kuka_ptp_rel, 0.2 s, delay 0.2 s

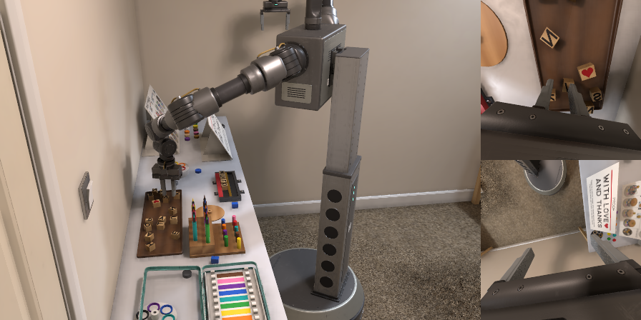R joints 168 45 -130 125 -84 53 -150, 342 -352 1389, 0 0 -100, 84 54 0, 110. L joints 63 48 -96 79 -61 -12 43, 487 419 833, 0 0 -100, 96 27 0, 30. Torso joints 876. Base. Camera -449 1698 1706, 39 -82 -42, -90 -43 -1

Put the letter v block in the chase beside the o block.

R: PTP_REL {A1 -0.03, A2 0.04, A3 -0.07, A4 -0.05, A5 -0.03, A6 -0.06, A7 -0.11}
L: PTP_REL {A1 -0.08, A2 -0.73, A3 0.10, A4 -1.51, A5 -0.01, A6 0.60, A7 -0.13}
